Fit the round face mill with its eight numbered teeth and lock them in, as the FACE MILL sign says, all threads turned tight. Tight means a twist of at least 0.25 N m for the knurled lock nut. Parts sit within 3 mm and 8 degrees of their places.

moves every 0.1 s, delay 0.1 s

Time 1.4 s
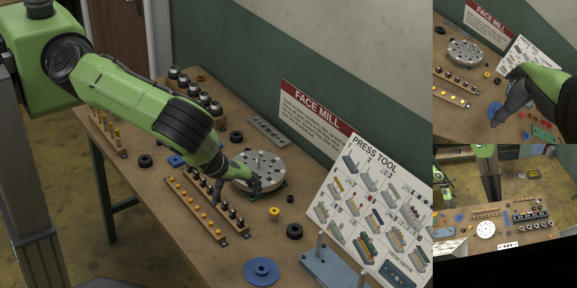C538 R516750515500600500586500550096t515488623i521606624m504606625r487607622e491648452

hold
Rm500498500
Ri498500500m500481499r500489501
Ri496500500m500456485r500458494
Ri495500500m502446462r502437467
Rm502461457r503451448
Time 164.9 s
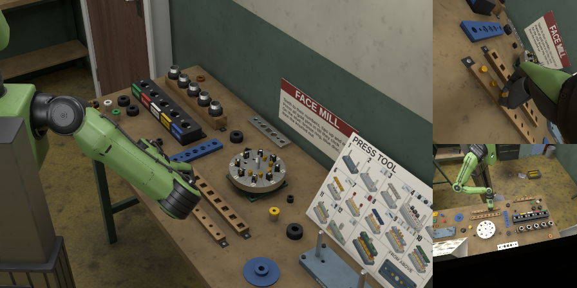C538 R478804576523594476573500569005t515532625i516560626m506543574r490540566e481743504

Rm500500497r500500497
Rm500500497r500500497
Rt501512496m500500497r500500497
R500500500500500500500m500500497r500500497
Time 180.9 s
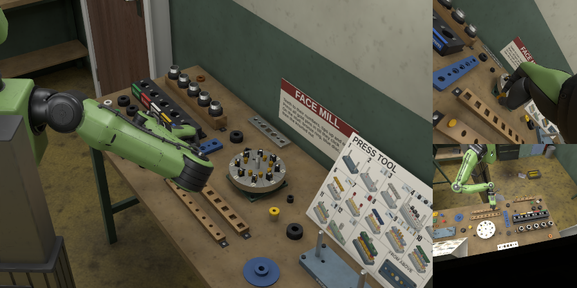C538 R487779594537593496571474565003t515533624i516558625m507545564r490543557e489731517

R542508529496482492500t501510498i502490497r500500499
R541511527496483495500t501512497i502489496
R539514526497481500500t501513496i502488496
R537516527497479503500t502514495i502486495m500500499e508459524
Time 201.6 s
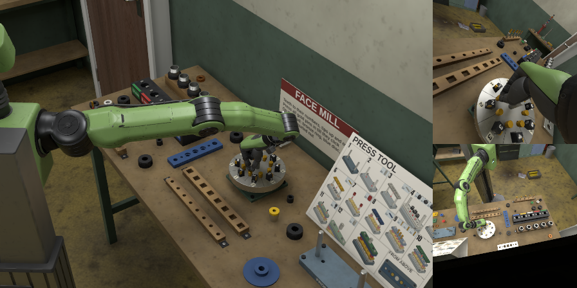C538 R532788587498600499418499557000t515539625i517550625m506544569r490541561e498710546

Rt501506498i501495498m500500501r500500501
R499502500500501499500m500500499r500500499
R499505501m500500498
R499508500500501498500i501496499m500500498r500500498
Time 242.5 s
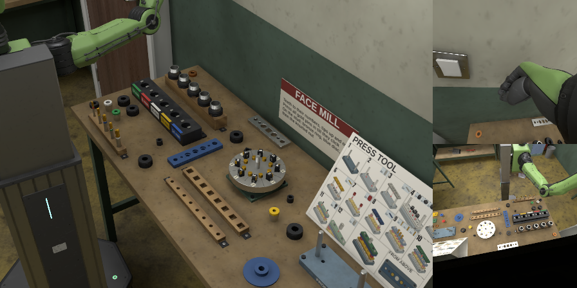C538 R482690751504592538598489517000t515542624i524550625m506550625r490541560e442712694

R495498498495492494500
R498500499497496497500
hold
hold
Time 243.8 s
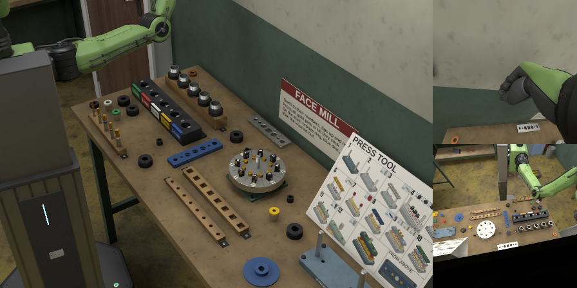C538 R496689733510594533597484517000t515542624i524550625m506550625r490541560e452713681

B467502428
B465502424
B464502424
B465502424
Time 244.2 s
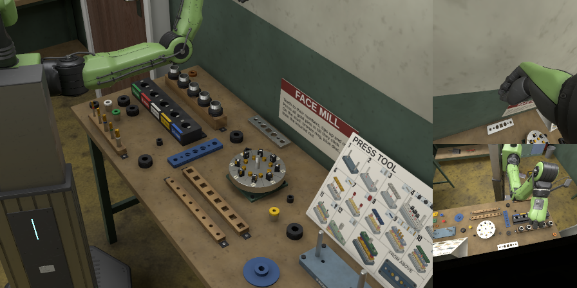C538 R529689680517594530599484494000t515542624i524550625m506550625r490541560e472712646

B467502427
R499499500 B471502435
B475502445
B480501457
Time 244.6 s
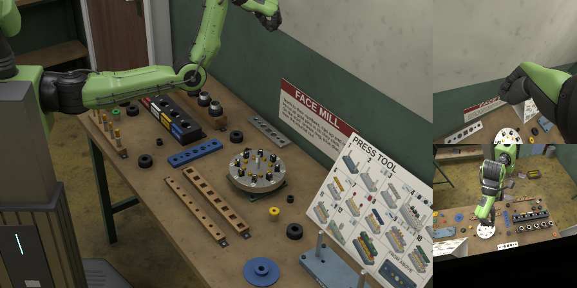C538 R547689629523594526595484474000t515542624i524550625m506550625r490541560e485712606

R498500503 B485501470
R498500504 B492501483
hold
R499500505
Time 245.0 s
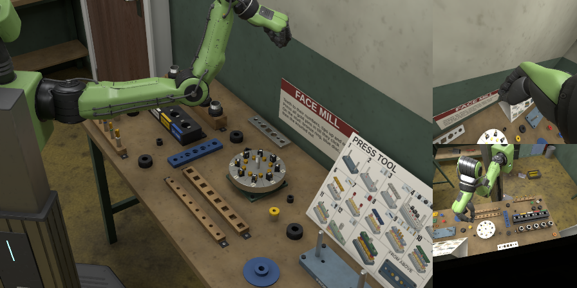C538 R551689609525594524593484467000t515542624i524550625m506550625r490541560e487712587

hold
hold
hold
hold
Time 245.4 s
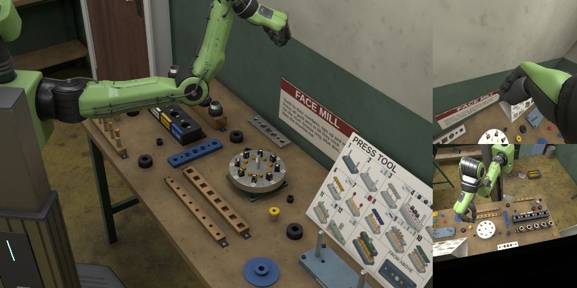C538 R550689611525594524593484467000t515542624i524550625m506550625r490541560e487713587

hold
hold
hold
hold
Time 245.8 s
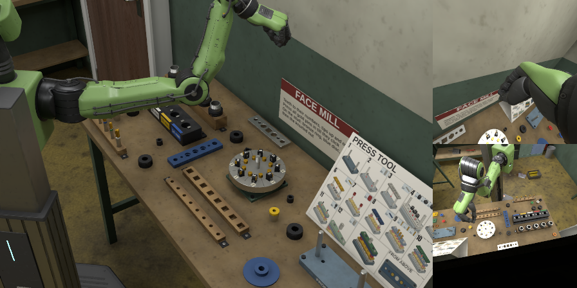C538 R550689611525594524593484467000t515542624i524550625m506550625r490541560e487713587

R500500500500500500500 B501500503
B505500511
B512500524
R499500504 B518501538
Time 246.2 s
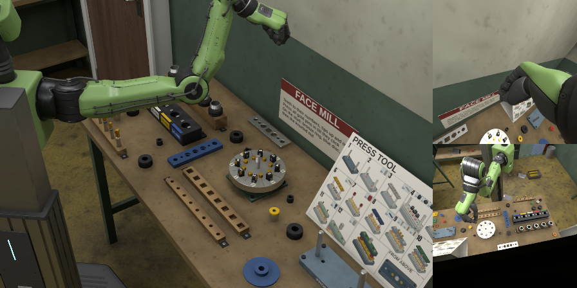C538 R550689615524594525594484469000t515542624i524550625m506550625r490541560e487713590

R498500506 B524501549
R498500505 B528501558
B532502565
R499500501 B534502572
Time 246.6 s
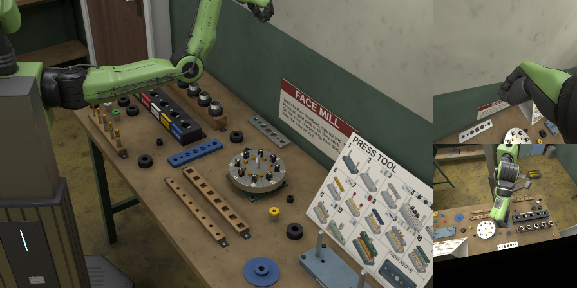C538 R539689656520594528597484484000t515542624i524550625m506550625r490541560e482713617

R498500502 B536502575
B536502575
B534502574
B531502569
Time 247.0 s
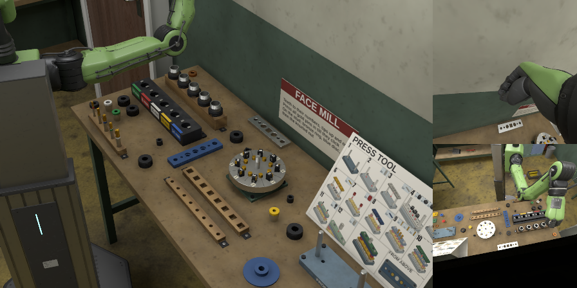C538 R513689709513594531599484506000t515542624i524550625m506550625r490541560e467713658

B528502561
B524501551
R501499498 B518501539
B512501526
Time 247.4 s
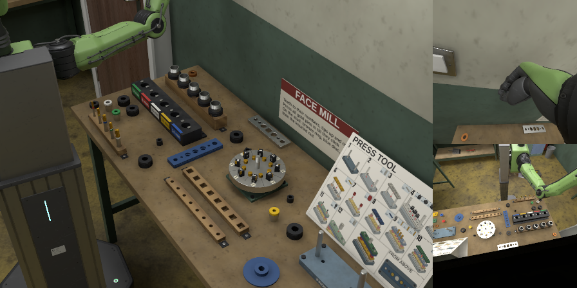C538 R486689745508594533596484523000t515542624i524550625m506550625r490541560e448713688

R503498496 B506500514
R503498496
hold
hold
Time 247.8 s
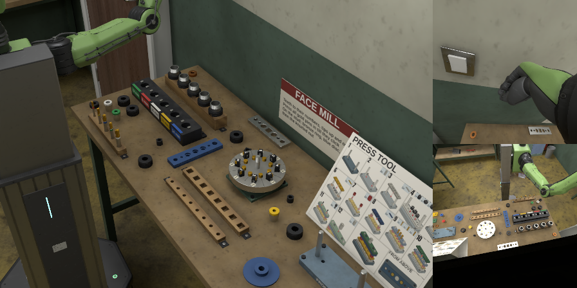C538 R481689750507594534595484526000t515542624i524550625m506550625r490541560e442713695

hold
R499500502499500498500 B500500500
R500502503498500495500t500498501i500503501m500504501r500500501
R501512507493500490500t500485502i502515502m501517502r500499504
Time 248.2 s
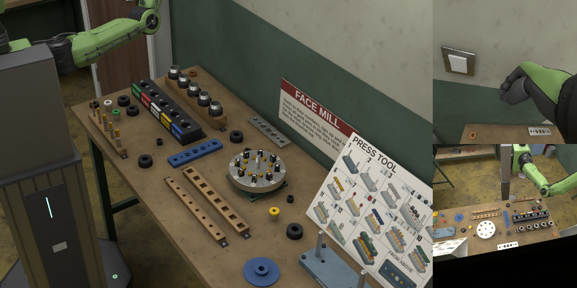C538 R481689751509594533595482526000t515542624i524550625m506550625r490541560e442713695

R500525511487501485500t500474500i500527500m500522500r500499505
R498539516482502482500t500475499m500524499r500499505
R497548516480503481500t500485499i498516498
R496552513482504485500m500508500r500500501
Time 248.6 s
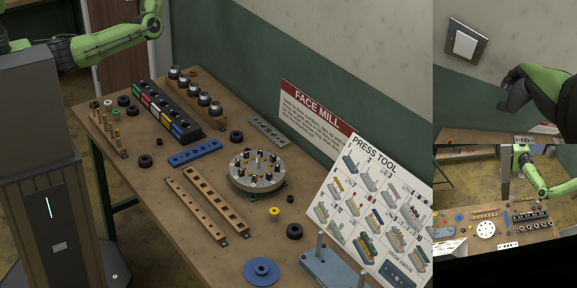C538 R481701755530594513590467529044t515517624i524576626m506576625r490540566e444718693

R495554510486505491500i500503500
R495554507491507497500
R495554504495509502500
R494554503498511507500
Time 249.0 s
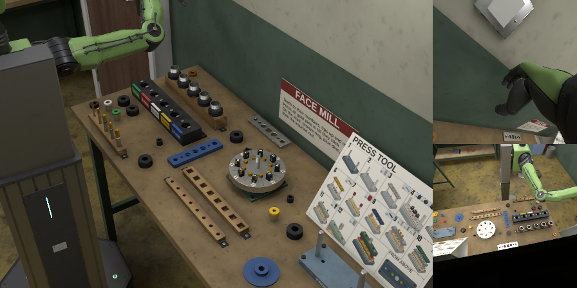C538 R480724758541591493588462528052t515513624i524581625m506580625r490540566e445726691

R492553503502513510500
R491552505505515512500
R489551508506516514500
R488550511506515515500
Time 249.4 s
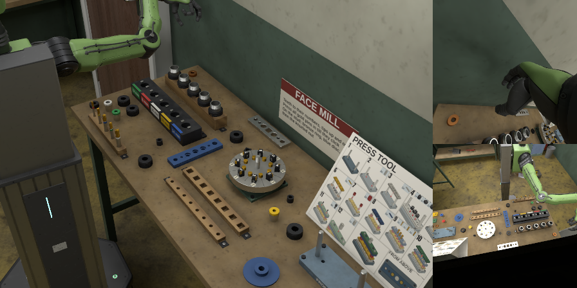C538 R476747760525596489597476508052t515513624i524581625m506580625r490540566e441734693

R489549514506514514500
R492550515506512512500
R496551515505510509500
R502551512504507506500
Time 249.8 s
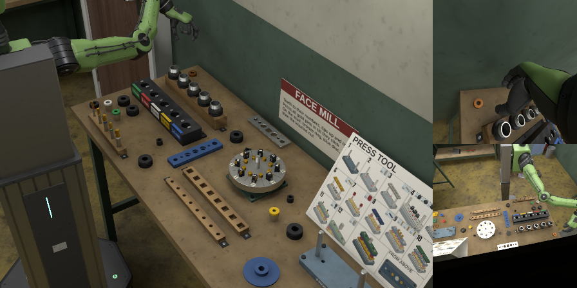C538 R472768766504600494599495488052t515513624i524581625m506580625r490540566e432739700

R509551507503504504500
R514547502502501501500
R516542498
R513533497501499499500
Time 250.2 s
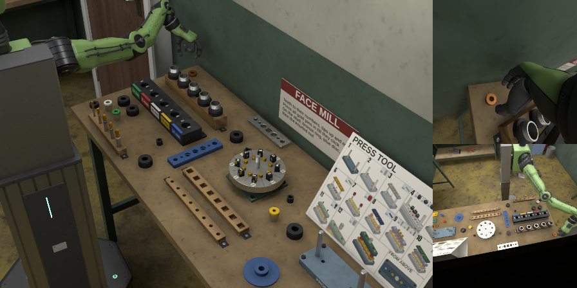C538 R476789768499600498598500483052t515513624i524581625m506580625r490540566e427742702

R508525498
R504518499501500499500
R501512500501500499500
R500506500
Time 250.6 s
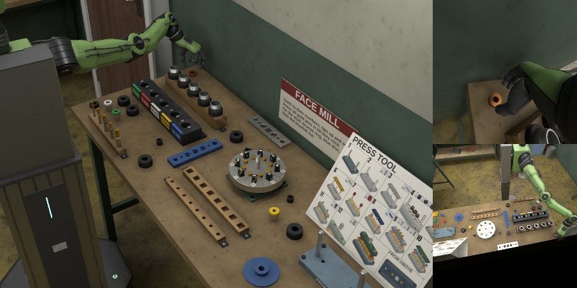C538 R479799767500600499599500483052t515513624i524581625m506580625r490540566e426744702

R500502500500500500500
hold
hold
R499508501500498500500
R499517502500496500500
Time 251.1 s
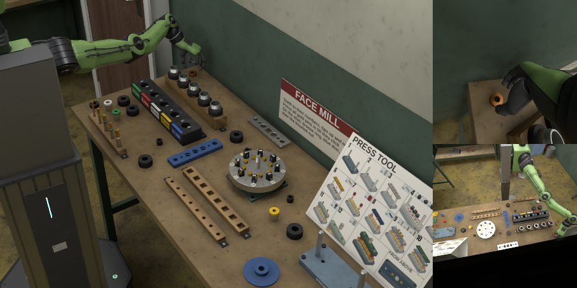C538 R479801767500600500599500483052t515513624i524581625m506580625r490540566e425744702

R499518501500496500500
R500513501500497500500
R500508500500498500500
R500505500
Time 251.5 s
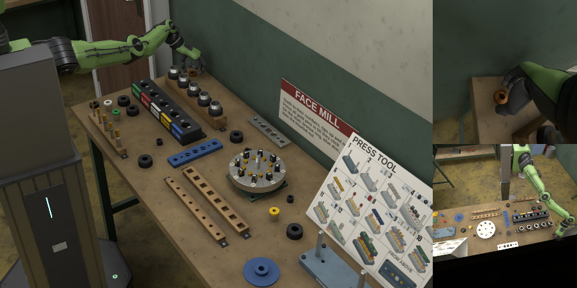C538 R478807768500600500599500489052t515513624i524581625m506580625r490540566e424746703

hold
R500501500500500500500
hold
hold
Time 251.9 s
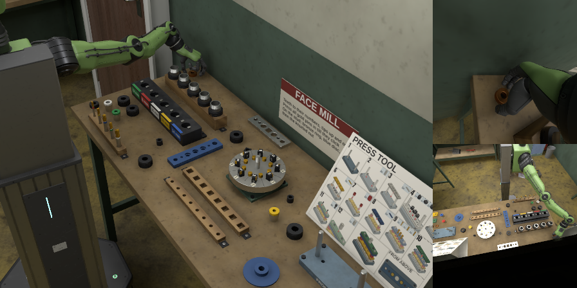C538 R479809768500600500599500490052t515513624i524581625m506580625r490540566e424746703

Rt500505500i500496500m500496500
Rt500506500i500495500m500495500
Ri500495500m500495500
Rt500504500i500495500m500495500
Rt500504500i500495500m500495500
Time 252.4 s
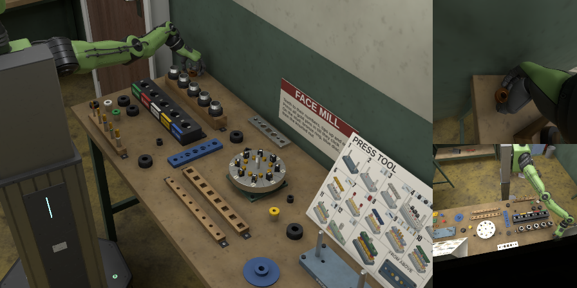C538 R478809768500600500599500490043t515518624i524577625m506576625r490540566e424746703

Ri500495500m500495500
Rt500504500i500495500m500495500
Rt500501500i500495500m500498500
Ri500499500
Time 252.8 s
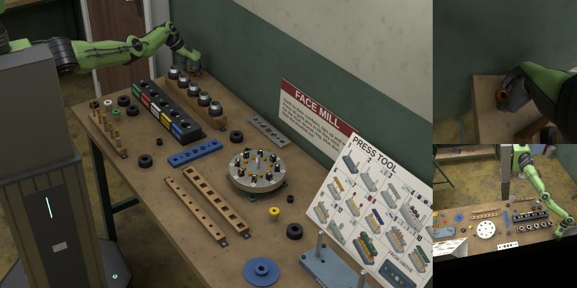C538 R478809768500600500599500490034t515521624i524571626m506571626r490540566e424746703

Rt500506499i499498499m500497499r500500499
Rt501511498i499497499m500496498r500500497
Rt501512498i499495499m500495498
Rt501512498i499494499m500494499r500500497
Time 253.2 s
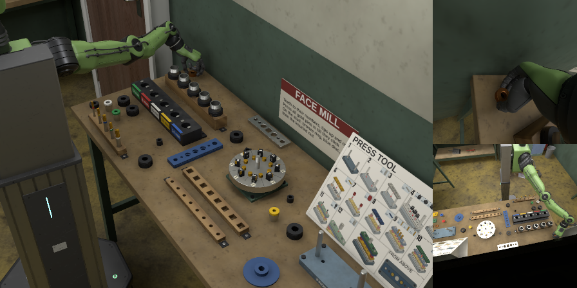C538 R479809768500600500599500490032t515522624i524569625m506569625r490540565e424746703

Rr500500497
Rm500494498r500500497
Rr500500497
hold
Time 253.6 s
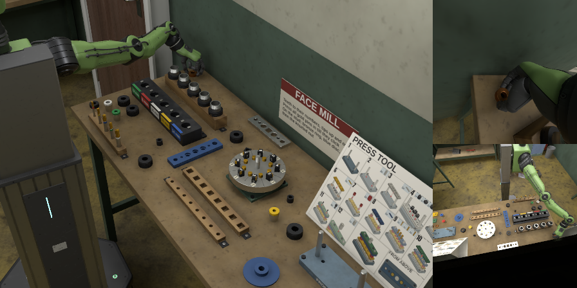C538 R478809768500600500599500490031t515522624i523569625m506569626r490540561e424746703

R500498500t501513497m500494498r500501497
R500492500t501515497i500493499m500493498
R499483501499501500500
R498471500498502500500i499493498r500501499
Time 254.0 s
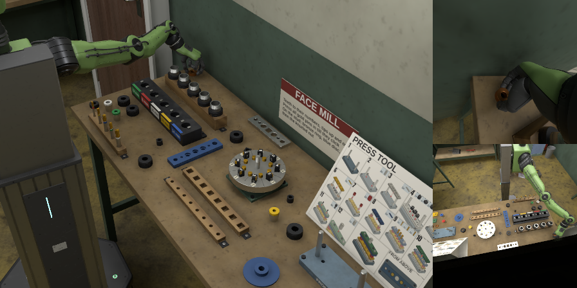C538 R479807768500600499599500489031t515523624i524568626m507569625r490541557e424746703

R497461500498503499500
R494453501
R489448501499502500500r500501499
R481446501499501500500
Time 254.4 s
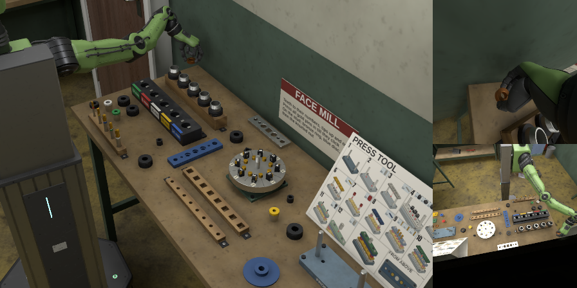C538 R477793768501600497599499486031t515523624i524568625m507569625r490542557e427743702

R473451501
R467461501500499500500
R464473501501498500500
R466486502501498500500
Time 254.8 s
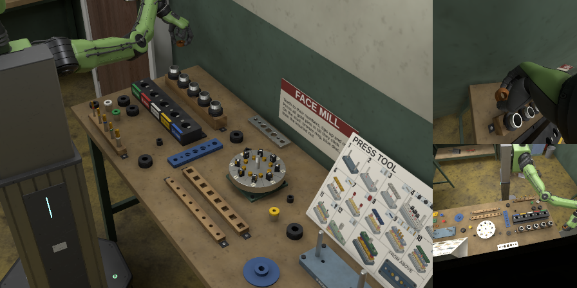C538 R465771769501600497599499486031t515523624i524568625m507569625r490543556e428741702

R474494501
R485498501500499501500
hold
hold
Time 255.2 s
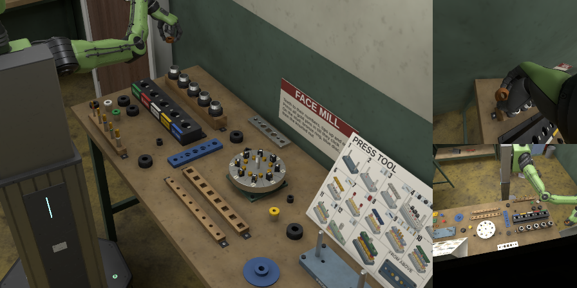C538 R456769769501600499599499488031t515523624i524568625m507569625r490543556e426744702

hold
B499500498
B497500491
B493500480
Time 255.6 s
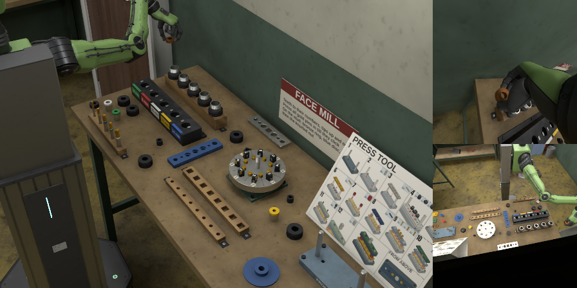C538 R457769769501600498599499488031t515523624i524568625m507569625r490543556e426744702

R502499498 B489500469
B485501459
B482501450
R501499499 B479501442
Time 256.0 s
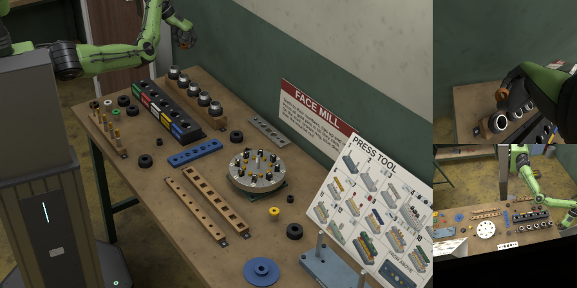C538 R475769753500600498598499478031t515523624i524568625m507569625r490543556e436744692

B476501437
B474502430
B472502425
B471502421
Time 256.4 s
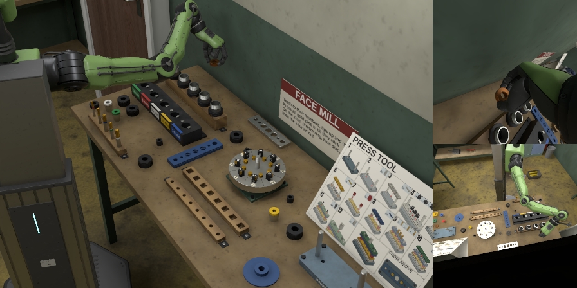C538 R507769716500600498591499460031t515523624i524568625m507569625r490543556e455744666

R500499499 B470502420
B470502417
B470502418
B471502419
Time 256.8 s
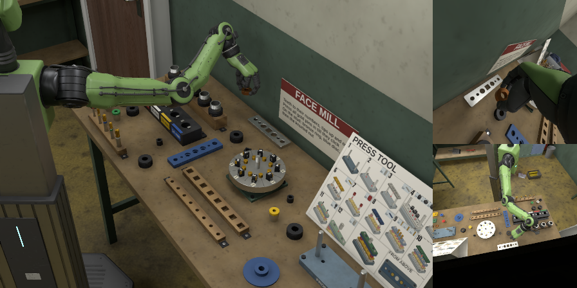C538 R535769664499600498579499439031t515523624i524568625m507569625r490543556e472744628

B472502423
B473502428
B475502434
B478502441
